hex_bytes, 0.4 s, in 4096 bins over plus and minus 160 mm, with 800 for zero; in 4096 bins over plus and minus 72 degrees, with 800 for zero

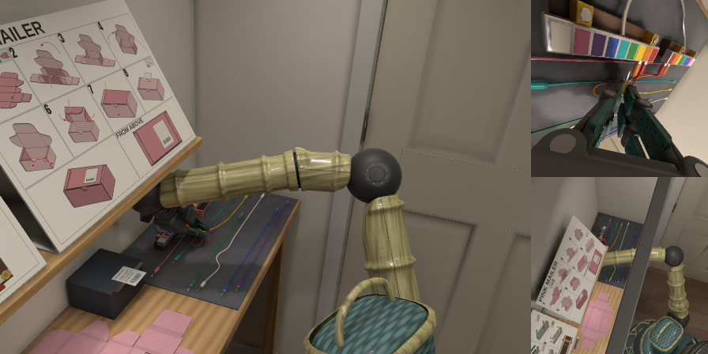R -134 723 1023, 39 75 53, 23 -64 74, 7. Base. Camera 763, 3 48 88, 100 -6 0

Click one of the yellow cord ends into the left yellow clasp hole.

8A57F67F27FB7F5803EFD800800800
